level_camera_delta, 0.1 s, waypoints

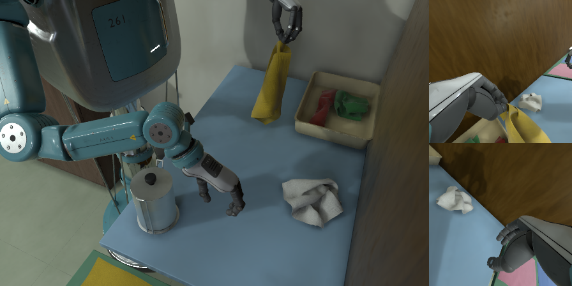R 10 590 424, 0 100 -1, 91 0 -42, 41, tips 15 19 124, 21 75 125, 4 75 125. L 191 436 869, -7 90 -43, -74 24 63, 0, tips 13 -44 122, 21 -54 124, 4 -55 125. Base. Camera 1582, 0 70 72, 100 0 0

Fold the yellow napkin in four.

R500500500501500500499t500501500i500499500m500499500 L490460400498501500500t506481491i500514494m500508496 B500500500
